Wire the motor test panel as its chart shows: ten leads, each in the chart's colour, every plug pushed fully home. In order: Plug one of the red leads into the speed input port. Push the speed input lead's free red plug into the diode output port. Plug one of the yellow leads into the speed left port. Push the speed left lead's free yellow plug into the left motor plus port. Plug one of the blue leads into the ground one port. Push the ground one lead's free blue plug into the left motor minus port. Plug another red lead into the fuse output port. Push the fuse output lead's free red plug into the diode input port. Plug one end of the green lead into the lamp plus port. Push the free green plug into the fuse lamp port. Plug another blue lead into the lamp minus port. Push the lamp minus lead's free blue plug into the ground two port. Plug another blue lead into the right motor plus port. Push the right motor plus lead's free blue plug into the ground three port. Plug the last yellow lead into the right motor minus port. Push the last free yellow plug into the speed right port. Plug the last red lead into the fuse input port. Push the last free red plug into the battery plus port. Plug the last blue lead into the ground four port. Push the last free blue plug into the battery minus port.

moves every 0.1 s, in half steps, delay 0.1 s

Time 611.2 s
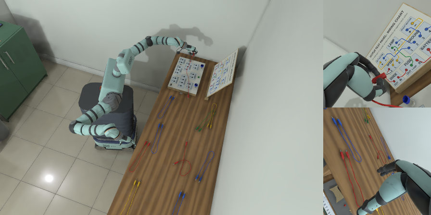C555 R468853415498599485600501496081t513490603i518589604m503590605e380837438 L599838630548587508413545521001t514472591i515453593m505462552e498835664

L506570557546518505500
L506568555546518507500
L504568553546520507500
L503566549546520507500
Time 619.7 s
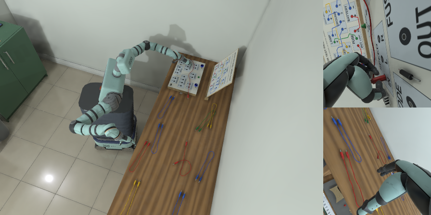C555 R468853415498599485600501496081t513490603i518589604m503590605e380837438 L599890655553567553427504569010t511477590i515447592m505462553e490854671

L470418440491496509500t502501500i499496499m500500505
L474416423484492516500t502497500m500500505
L482422407475490523500e540460466
L489434396467488529500m500501503
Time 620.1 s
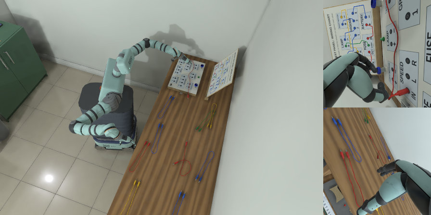C555 R468853415498599485600501496081t513490603i518589604m503590605e380837438 L593873640544576548424504565015t513480591i514442591m505463560e491846670

L492446390462484532500
L498462387460484532500i500501500
L502474388458484530500
L504488390457484527500
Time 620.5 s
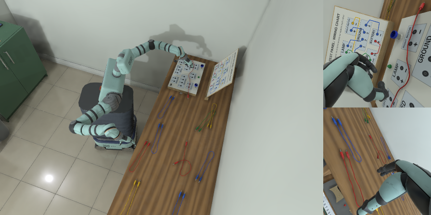C555 R468853414498599485600501496081t513490603i518589604m503590605e380837438 L592864615519594526416502554013t514479591i514442591m505464562e503840658

L506502394457484527500
L507518398455484525500
L509532400453484523500
L508550406451484521500
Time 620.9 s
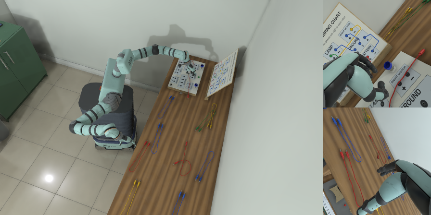C555 R468853414498599485600501496081t513490603i518589604m503590605e380837438 L593866589497600494410500543013t514479591i514443591m505464562e512840643

L507566416454486519500
L505574436460488514500
L501574456469490509500
L496560477483494504500
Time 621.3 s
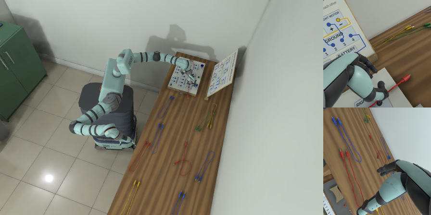C555 R468853414498599485600501496081t513490603i518589604m503590605e380837438 L594881571486591462406499533013t514479591i514443591m505464562e516851633

L495540489494498499500
L496518498
L498504502
hold
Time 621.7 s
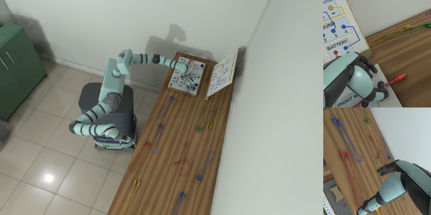C555 R468853414498599485600501496081t513490603i518589604m503590605e380837438 L594889568486589457405500532013t514479591i514443591m505464562e515858632

L498498502
L496498498e500494496
L487504472
L477510449
L479516451
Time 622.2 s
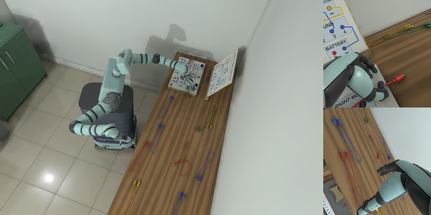C555 R468853414498599485600501496081t513490603i518589604m503590605e380837438 L593890565486589457405500532013t514479591i514443591m505464562e515857631

L486520466
L492524483
L496524496
L498520502
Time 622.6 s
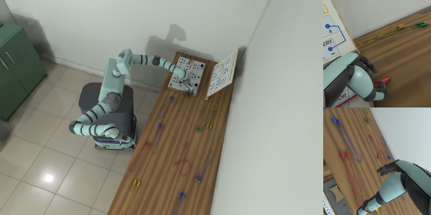C555 R468853414498599485600501496081t513490603i518589604m503590605e380837438 L590895557486589457405500532013t514479591i514443591m505464562e515860628

L497518506
hold
hold
L498496502
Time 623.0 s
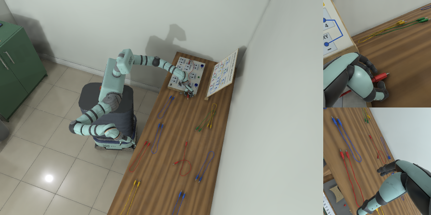C555 R468853414498599485600501496081t513490603i518589604m503590605e380837438 L590899557486589457405500532013t514479591i514443591m505464562e515862628

hold
Lt500498500i500502501
Lt500496500i500504501
Li501505500
Lt501496500i501506500
Li501506500
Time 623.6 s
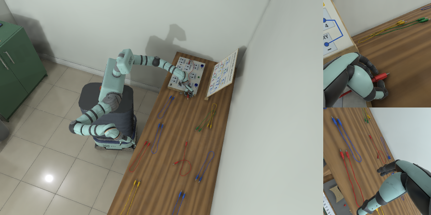C555 R468853414498599485600501496081t513490603i518589604m503590605e380837438 L590899557486589457405500532008t514476591i515446592m505464562e515862628

Lt500498500i500505500
Lt500498500i501505500
L498498502t500498498i501504497
Lt501490494i502511493m500500498
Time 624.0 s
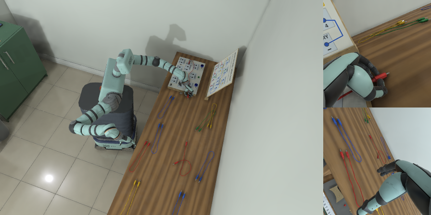C555 R468853414498599485600501496081t513490603i518589604m503590605e380837438 L590899557486589457405500532004t515474591i515451593m505464562e515862628

Lt502483490i503516488m500500497
Lt502481489i504516488
Lt502479488i504518487m500500497
Lt502481489i504517488
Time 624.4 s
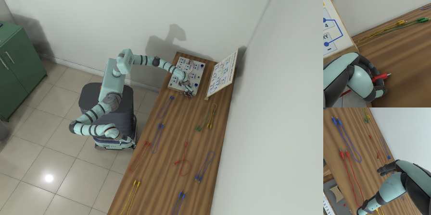C555 R468853414498599485600501496081t513490603i518589604m503590605e380837438 L590899557486589457405500532002t515473590i516453591m505463560e515863628

Lt502484492i503516490m500500497
Lt502484491
L498492502t502485493i503515491m500500497
L498476504t501488495i502513493
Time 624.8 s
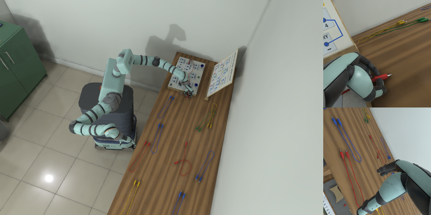C555 R468853414498599485600501496081t513490603i518589604m503590605e380837438 L590899557486589457405500532001t515472590i516453592m505463557e515862628

L497454510m500500498
L495426524502498498500m500500498
L495408542508498499500
L493408564517498496500t503486493i503515490m500499499
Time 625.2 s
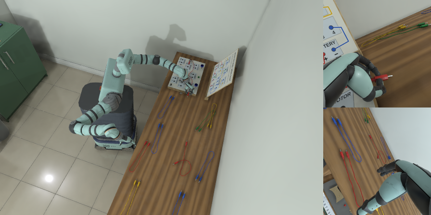C555 R468853414498599485600501496081t513490603i518589604m503590605e380837438 L590890560487590458405501531001t514472591i516453593m505463554e515858631

L491416580525496493500t503483491i503517488m500499499
L492430594531496491500t503481489i504518486
L493442602533496492500t504479487i505520483e481448546
L492454608533494492500t504478485i505522481e479454546
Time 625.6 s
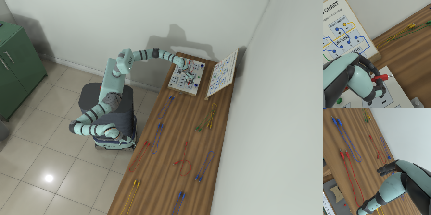C555 R468853414498599485600501496081t513490603i518589604m503590605e380837438 L589872577493596474404500528001t514472591i516454593m505462553e513846641

L492464612535494492500t505477484i506522480
L491472614535494492500
L491480614535494492500
L491488614537496492500
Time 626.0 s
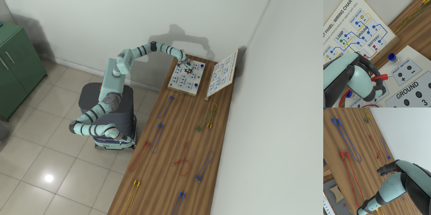C555 R468853414498599485600501496081t513490603i518589604m503590605e380837438 L588864602500600499403501524001t514472591i515453593m505462553e507837652

L491494616537494494500
L491500616537494494500
L491504614537494492500
L492510612537494492500
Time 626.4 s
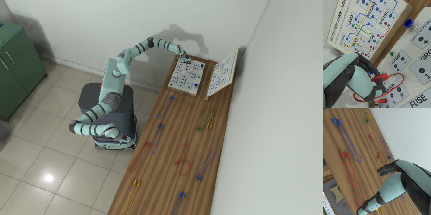C555 R468853414498599485600501496081t513490603i518589604m503590605e380837438 L587863628506596527402500520001t514472591i515453593m505462553e500835661

L492518612539494494500t503479486i505521482
L494528610541492494500t504477484i506522480
L495536604541492494500e475508521
L494544588539494494500
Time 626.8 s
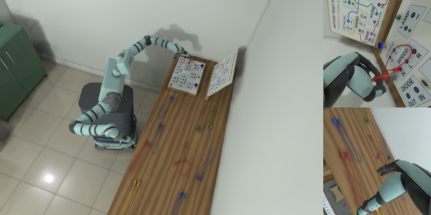C555 R468853415498599485600501496081t513490603i518589604m503590605e380837438 L585867654508584554401500515001t514472591i515453593m505462553e493837668

L493548568535496496500
L495544542523496496500
L498532520510498497500
L497516506t503481487i505520484
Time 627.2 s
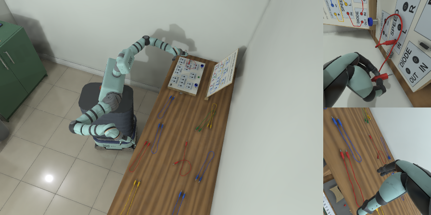C555 R468853415498599485600501496081t513490603i518589604m503590605e380837438 L585877670508568573401500511001t514472591i515454593m505462553e490840671

Lt502485491i504516488m500500499
Lt502489494i503513492
hold
hold
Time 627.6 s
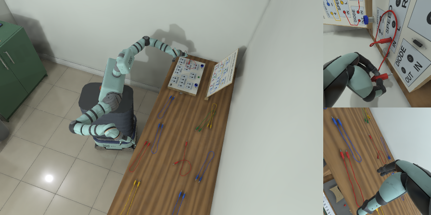C555 R468853415498599485600501496081t513490603i518589604m503590605e380837438 L584880671508567574401500511001t514472591i515454593m505462552e490841671

hold
L492510497500500498500
L489522495499500494500
L490522497
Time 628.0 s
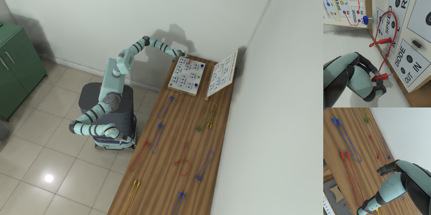C555 R468853415498599485600501496081t513490603i518589604m503590605e380837438 L584881670509567574401501511001t514472591i515454593m505462552e490841671

L496518500500500498500
L502512502
L505506507
L505506509
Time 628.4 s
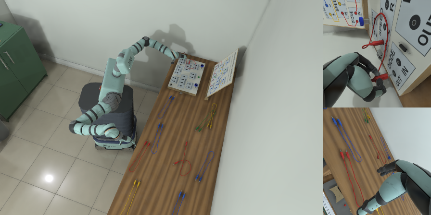C555 R468853415498599485600501496081t513490603i518589604m503590605e380837438 L584885670510567574401503511002t514472591i515454593m505462552e489843672

L503506508
L500504502
L498502498
L496504496
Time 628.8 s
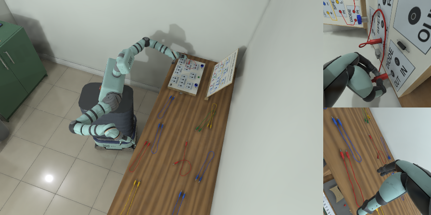C555 R468853415498599485600501496081t513490603i518589604m503590605e380837438 L585887671510567574401503511002t514472591i515454593m505462552e490844671

Lt501486492i503514490m500500501
L498502500t502483491i504516488
L498502500t503481489i504518486
Lt504480488i505520484
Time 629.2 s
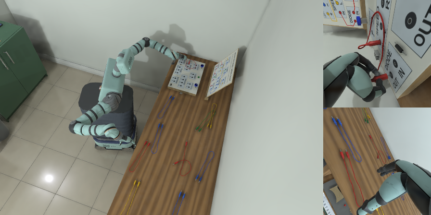C555 R468853414498599485600501496081t513490603i518589604m503590605e380837438 L584888671511567574401503511001t513472591i515454593m505462552e490845671

Lt504478486i505521482
Lt505477485i506522481
L496506504
L496510504i506522480
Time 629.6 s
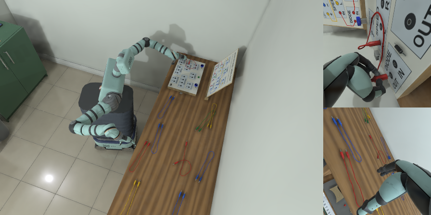C555 R468853414498599485600501496081t513490603i518589604m503590605e380837438 L584888670511567574401503511001t513472591i515454593m505462552e490845671

L496512504
L494516503
L494520503
L495522506
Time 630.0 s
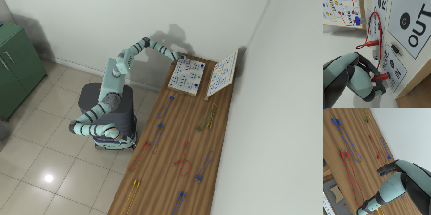C555 R468853414498599485600501496081t513490603i518589604m503590605e380837438 L584889671511567574401504511001t513472591i515453593m505462553e490845671

L495520506
L493518505
L495520506
hold
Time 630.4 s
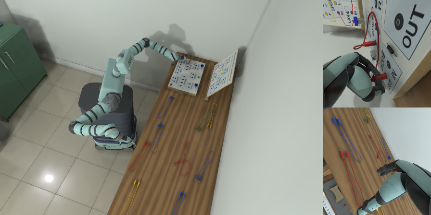C555 R468854414498599485600501496081t513490603i518589604m503590605e380837438 L584890671511566574401504511001t512471590i515452593m505462553e490846671

L498514504
L498508504
hold
hold
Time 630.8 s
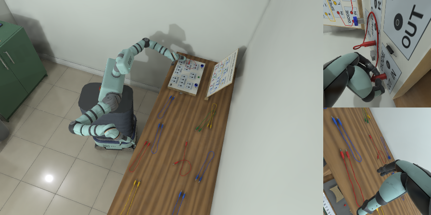C555 R468854414498599485600501496081t513490603i518589604m503590605e380837438 L584891671511567574401504511001t512471590i515452594m505462553e490846671

hold
L498504504t503488494i503514492
L498502502t500501500i500501500
Li500499500
Lt500502500i500498500
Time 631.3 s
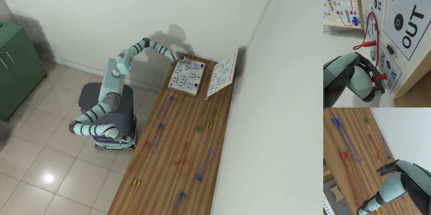C555 R468853414498599485600501496081t513490603i518589604m503590605e380837438 L584891670511567574401503511001t512471590i515452594m505462553e490846671

L496498504t500502500i499497500
L496494502t500503500i499497500
L497480492t501508501i499490499m500501504
L496460479498500500500i499490497m500502506
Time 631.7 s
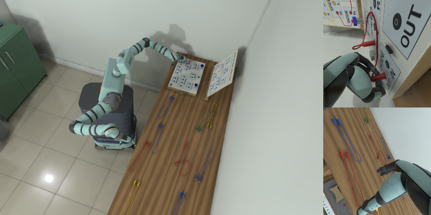C555 R468853415498599485600501496081t513490603i518589604m503590605e380837438 L584890670510567574401503511006t511474590i515448594m505462553e490846671

L498436464492498501500t502504500i500494498m500502506
L501418454483498504500i500499499m500500505e516466486
L507416454469496505500m500499504
L514424461457494507500i500501500
